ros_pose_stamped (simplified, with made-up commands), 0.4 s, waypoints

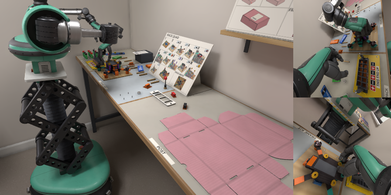R 356 136 95, 0 1 -100, -100 1 0, 21, tips 15 29 124, 23 65 125, 7 65 125, -10 40 66, -21 39 59. L 384 354 185, 0 0 -100, -63 77 -1, 21, tips 15 -22 125, 16 -72 125, 6 -44 75, -10 -40 66, -21 -39 60. Base. Camera 3 -1163 494, 40 79 -47, 89 -46 -1
right_pose: {position: {x: 0.3558, y: 0.1361, z: 0.0948}, orientation: {x: -0.703, y: 0.711, z: 0.004, w: 0.002}}
right_gripper: {position: 0.0215}
right_thumb: {thumb_x: 0.0151, thumb_y: 0.0285, thumb_z: 0.1243}
right_index: {index_x: 0.0235, index_y: 0.0649, index_z: 0.1253}
right_middle: {middle_x: 0.0067, middle_y: 0.0651, middle_z: 0.1253}
right_ring: {ring_x: -0.0100, ring_y: 0.0404, ring_z: 0.0661}
right_little: {little_x: -0.0213, little_y: 0.0391, little_z: 0.0593}
left_pose: {position: {x: 0.3839, y: 0.3539, z: 0.1849}, orientation: {x: -0.337, y: 0.941, z: -0.002, w: 0.002}}
left_gripper: {position: 0.0212}
left_thumb: {thumb_x: 0.0154, thumb_y: -0.0216, thumb_z: 0.1247}
left_index: {index_x: 0.0156, index_y: -0.0719, index_z: 0.1253}
left_middle: {middle_x: 0.0062, middle_y: -0.0438, middle_z: 0.0747}
left_ring: {ring_x: -0.0100, ring_y: -0.0401, ring_z: 0.0660}
left_little: {little_x: -0.0212, little_y: -0.0389, little_z: 0.0596}
base: {forward: 0.0000, left: 0.0000, turn_left: 0.000}

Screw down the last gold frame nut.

right_pose: {position: {x: 0.3573, y: 0.1348, z: 0.0924}, orientation: {x: -0.702, y: 0.712, z: 0.001, w: 0.002}}
right_gripper: {position: 0.0114}
right_thumb: {thumb_x: 0.0151, thumb_y: 0.0330, thumb_z: 0.1243}
right_index: {index_x: 0.0235, index_y: 0.0594, index_z: 0.1254}
right_middle: {middle_x: 0.0066, middle_y: 0.0596, middle_z: 0.1253}
right_ring: {ring_x: -0.0100, ring_y: 0.0404, ring_z: 0.0655}
right_little: {little_x: -0.0213, little_y: 0.0390, little_z: 0.0590}
left_pose: {position: {x: 0.3838, y: 0.3536, z: 0.1851}, orientation: {x: -0.337, y: 0.941, z: -0.002, w: 0.002}}
left_gripper: {position: 0.0207}
left_thumb: {thumb_x: 0.0155, thumb_y: -0.0216, thumb_z: 0.1248}
left_index: {index_x: 0.0155, index_y: -0.0709, index_z: 0.1254}
left_middle: {middle_x: 0.0054, middle_y: -0.0438, middle_z: 0.0752}
left_ring: {ring_x: -0.0101, ring_y: -0.0401, ring_z: 0.0665}
left_little: {little_x: -0.0208, little_y: -0.0389, little_z: 0.0597}
base: {forward: 0.0001, left: 0.0000, turn_left: 0.000}
